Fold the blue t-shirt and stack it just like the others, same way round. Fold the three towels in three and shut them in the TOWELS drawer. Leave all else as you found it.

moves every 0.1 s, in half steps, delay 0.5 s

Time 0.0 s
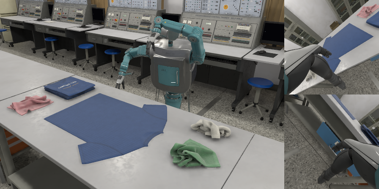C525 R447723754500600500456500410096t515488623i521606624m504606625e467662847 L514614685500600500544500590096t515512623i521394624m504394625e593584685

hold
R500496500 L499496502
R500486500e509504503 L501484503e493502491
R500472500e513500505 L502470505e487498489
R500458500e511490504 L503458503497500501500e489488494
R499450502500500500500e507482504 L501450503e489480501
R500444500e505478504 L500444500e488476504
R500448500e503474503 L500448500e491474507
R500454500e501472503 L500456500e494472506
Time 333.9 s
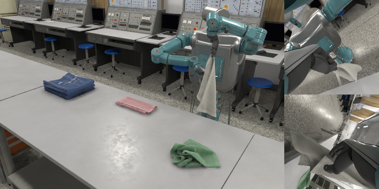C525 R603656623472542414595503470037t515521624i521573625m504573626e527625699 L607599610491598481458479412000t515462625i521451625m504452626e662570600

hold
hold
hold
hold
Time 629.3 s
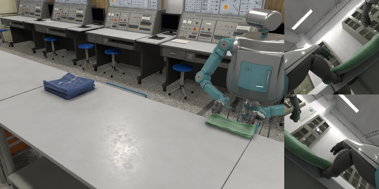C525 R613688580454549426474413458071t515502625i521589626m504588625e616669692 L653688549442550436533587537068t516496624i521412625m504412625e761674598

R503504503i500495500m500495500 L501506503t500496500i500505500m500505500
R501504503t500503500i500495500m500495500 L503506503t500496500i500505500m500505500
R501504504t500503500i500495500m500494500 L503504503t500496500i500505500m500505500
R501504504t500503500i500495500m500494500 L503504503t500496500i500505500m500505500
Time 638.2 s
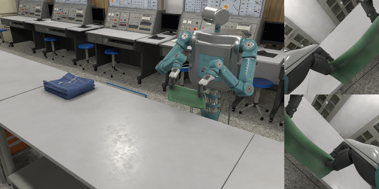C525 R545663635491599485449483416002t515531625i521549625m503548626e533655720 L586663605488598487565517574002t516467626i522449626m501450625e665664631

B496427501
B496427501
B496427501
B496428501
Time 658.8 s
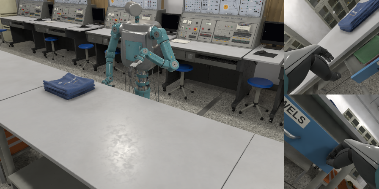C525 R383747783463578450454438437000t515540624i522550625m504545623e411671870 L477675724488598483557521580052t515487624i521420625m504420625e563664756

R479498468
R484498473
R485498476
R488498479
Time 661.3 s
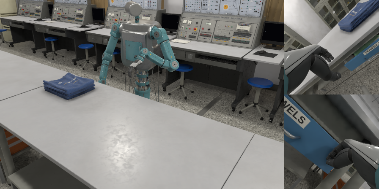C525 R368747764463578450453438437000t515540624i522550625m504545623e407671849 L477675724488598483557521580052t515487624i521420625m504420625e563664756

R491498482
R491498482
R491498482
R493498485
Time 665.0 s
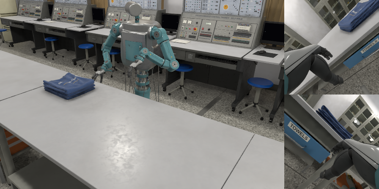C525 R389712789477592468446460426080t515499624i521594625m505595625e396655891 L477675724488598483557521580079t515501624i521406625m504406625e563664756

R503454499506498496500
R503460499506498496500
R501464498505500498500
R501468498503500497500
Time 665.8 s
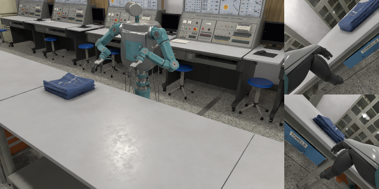C525 R391689789485597479444474421080t515499624i521594625m505595625e385647887 L477675724488598483557521580079t515501624i521406625m504406625e563664756

hold
hold
hold
hold
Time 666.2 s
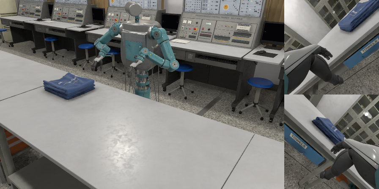C525 R391684788486597480444476421080t515499624i521594625m505595625e383646886 L477675724488598483557521580079t515501624i521406625m504406625e563664756

hold
hold
hold
hold
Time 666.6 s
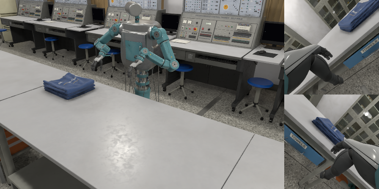C525 R391684788486597480444476421080t515499624i521594625m505595625e383646886 L477675724488598483557521580079t515501624i521406625m504406625e563664756

hold
hold
hold
hold
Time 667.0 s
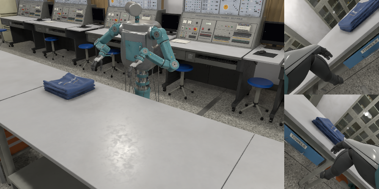C525 R391684788486597480444476421080t515499624i521594625m505595625e383646886 L477675724488598483557521580079t515501624i521406625m504406625e563664756

done
